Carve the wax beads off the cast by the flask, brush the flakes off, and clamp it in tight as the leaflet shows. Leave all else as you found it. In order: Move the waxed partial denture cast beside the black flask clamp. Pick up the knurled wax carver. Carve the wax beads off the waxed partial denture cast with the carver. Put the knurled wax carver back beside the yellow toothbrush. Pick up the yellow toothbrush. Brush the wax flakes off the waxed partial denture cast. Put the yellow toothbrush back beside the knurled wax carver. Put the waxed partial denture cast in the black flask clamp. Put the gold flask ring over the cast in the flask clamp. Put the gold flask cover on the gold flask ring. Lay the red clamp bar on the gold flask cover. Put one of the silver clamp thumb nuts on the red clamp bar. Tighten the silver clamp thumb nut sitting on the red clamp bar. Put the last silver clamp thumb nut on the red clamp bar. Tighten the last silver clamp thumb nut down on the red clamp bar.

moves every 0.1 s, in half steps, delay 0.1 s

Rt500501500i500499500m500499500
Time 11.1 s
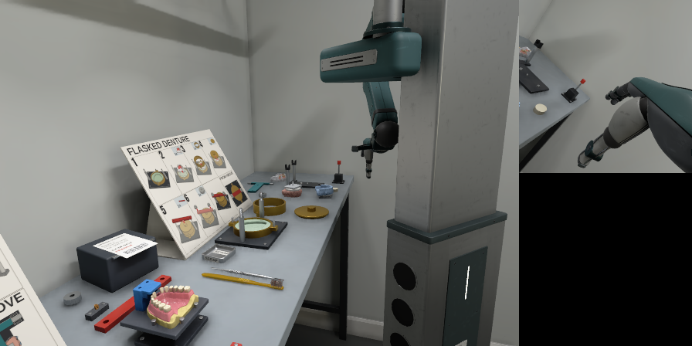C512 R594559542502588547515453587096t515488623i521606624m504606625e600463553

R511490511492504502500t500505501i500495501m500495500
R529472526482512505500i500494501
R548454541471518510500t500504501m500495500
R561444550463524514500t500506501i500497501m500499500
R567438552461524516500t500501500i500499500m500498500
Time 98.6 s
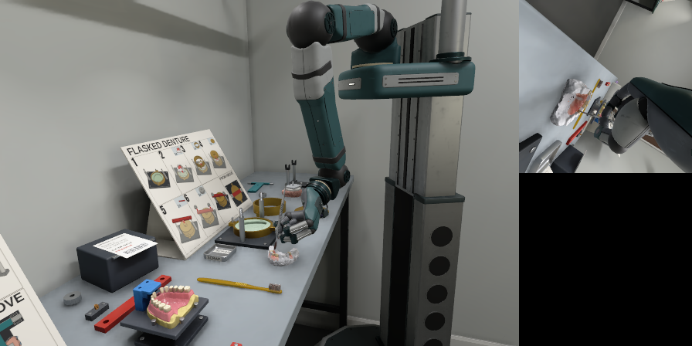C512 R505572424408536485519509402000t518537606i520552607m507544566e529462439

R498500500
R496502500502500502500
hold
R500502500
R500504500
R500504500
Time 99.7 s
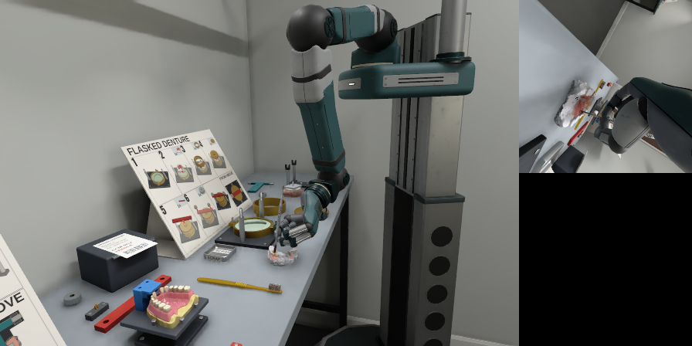C512 R505574424408535485520510402000t518537606i520552607m507544566e529464439

R506496498
R506494498
R502492500498500498500
R494490496493506490500
R486490491485510483500
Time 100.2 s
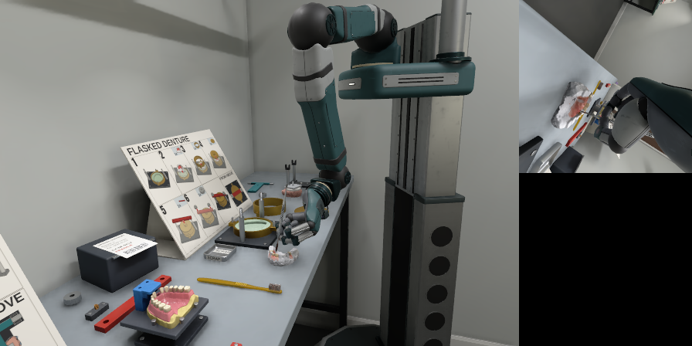C512 R506572423409538485519507402000t518537606i520552607m507544566e529462438

R490492493489508487500
R496496498
R500500500
hold
hold
R498502502502498504500
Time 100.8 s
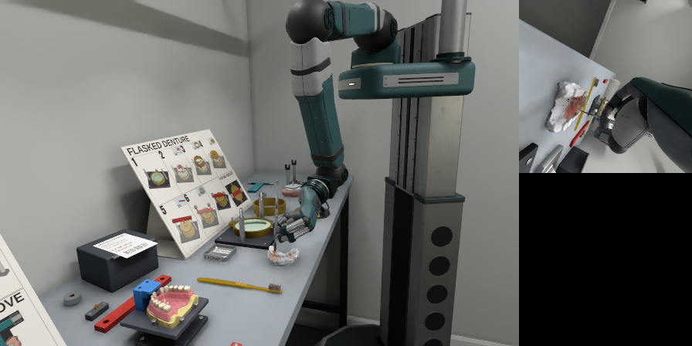C512 R504572422410542486516501401000t518537606i520552607m507544566e528460439

R498504502504498506500
R498504502
R498504500
R500504500
R500504500
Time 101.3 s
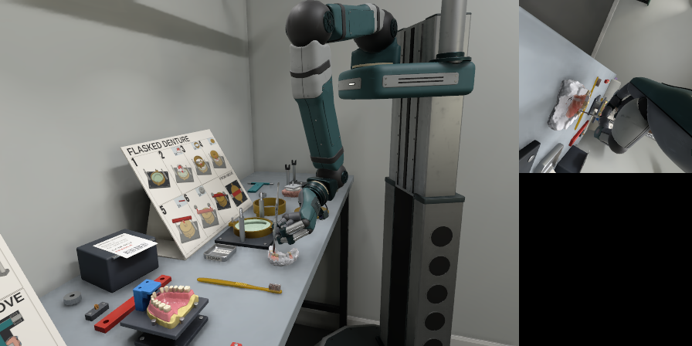C512 R504573422409540486517503401000t518537606i520552607m507544566e528462439

hold
R500502500
hold
hold
hold
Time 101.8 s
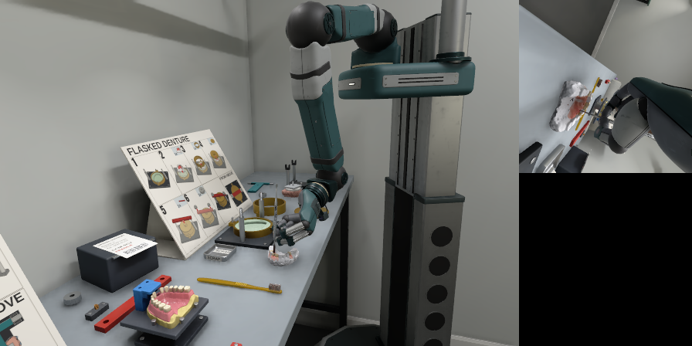C512 R504573422409540486517503401000t518537606i520552607m507544566e528462439

R506502498507494512500
R510502497515486523500
R512502497516484529500
R512502497516484529500
R514504497516486529500
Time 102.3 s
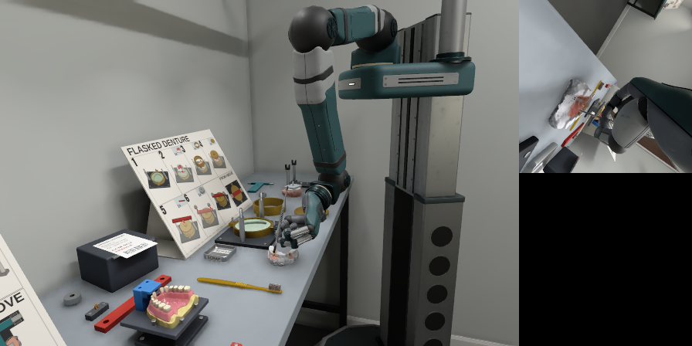C512 R506573421405526481524516404000t518537606i520552607m507544566e530467438

R512502497514486527500
R506502498509492519500
R498502498
R496504500
R498504500
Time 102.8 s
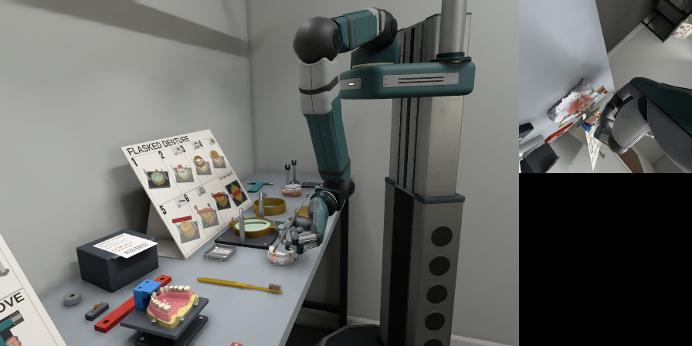C512 R507573420404512475527529408000t518537606i520552607m507544566e532470437

R500504500
hold
R502504500t501503499
hold
R504500502
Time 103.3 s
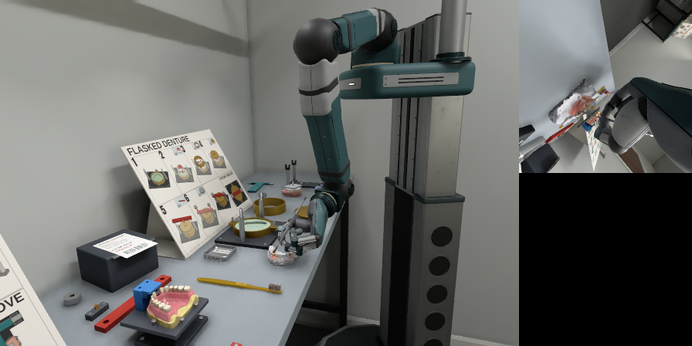C512 R507574420404513475527529408000t518537606i520553607m507544566e532471437

R506494502
R502492508502502496500
R497492512504504492500m500500499
R497494510
hold
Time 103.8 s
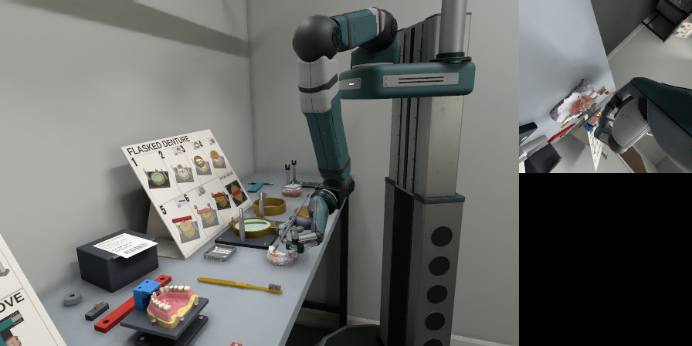C512 R507573422404517477527529408000t518537606i520553607m507544566e531468437

hold
hold
R498500502494504494500
R494498504487508485500
R494498504485510483500
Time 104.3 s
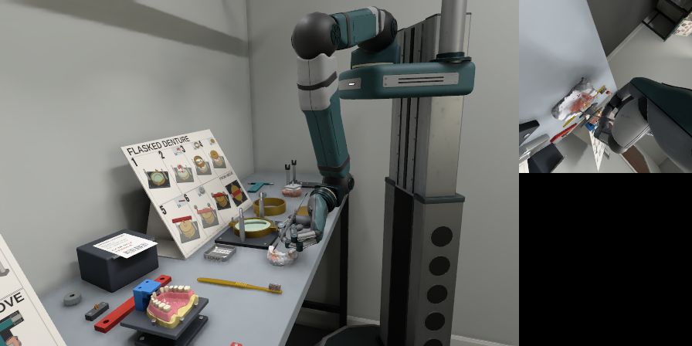C512 R507573423404519478526526407000t518537606i520553607m507544566e531467438

R494498504487510483500
R496500502493506490500
R496502502
hold
R500502502
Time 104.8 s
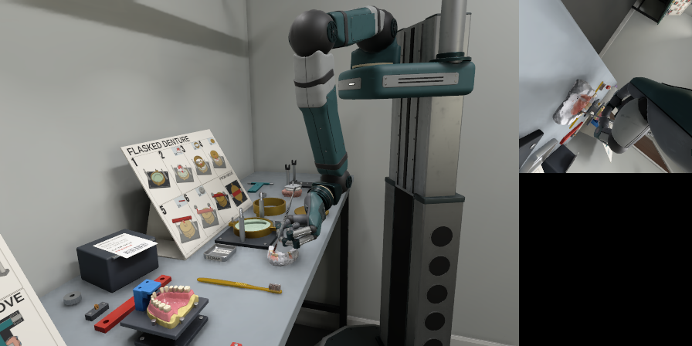C512 R506573423405527482523516404000t518537606i520553607m507544566e530467438

R500502502
R500502504
hold
R500500502498500500500
R500500500
